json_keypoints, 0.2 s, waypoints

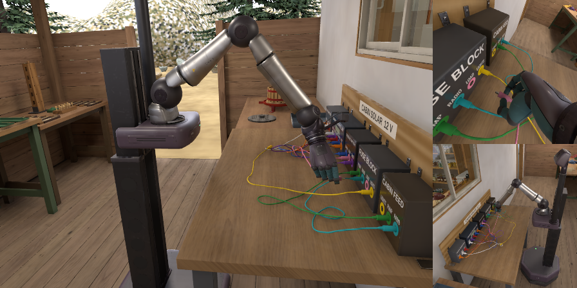R 649 -130 863, 34 9 -94, 0 -100 -9, 3, tips 19 34 107, 18 57 108, 7 45 63, -10 43 55, -22 42 51. Base. Camera 435 -1075 1309, -17 93 -32, 99 16 -5
{"arm": {"points": [608.4, -139.9, 975.1, 649.5, -118.4, 863.9, 649.5, -140.9, 861.8], "thumb": [19.2, 33.6, 106.7], "index": [18.4, 56.8, 108.0], "middle": [6.6, 45.5, 62.5], "ring": [-9.7, 43.5, 55.4], "little": [-21.8, 41.7, 50.6]}, "base": [0.0, 0.0, 0.000]}

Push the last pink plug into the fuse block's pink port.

{"arm": {"points": [629.7, -146.5, 975.1, 670.9, -125.9, 863.8, 670.8, -146.5, 861.9], "thumb": [19.0, 40.6, 103.3], "index": [19.4, 49.7, 103.9], "middle": [6.6, 44.6, 62.5], "ring": [-10.0, 43.0, 55.5], "little": [-21.4, 41.5, 50.9]}, "base": [0.2, 0.4, 0.000]}
